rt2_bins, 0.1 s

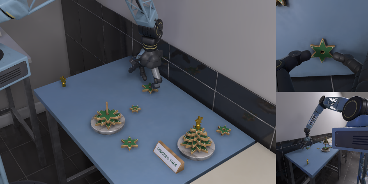R 673 -266 39, -1 0 -100, 36 93 0, 53, tips 0 -39 161, 30 123 159, 0 37 163, -30 125 157. Camera -444 -1141 971, 63 53 -57, 64 -77 -1

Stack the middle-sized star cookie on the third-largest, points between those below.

0 128 128 122 128 128 128 167 128 128 128 128 128 128 128 128 128 128 128 128
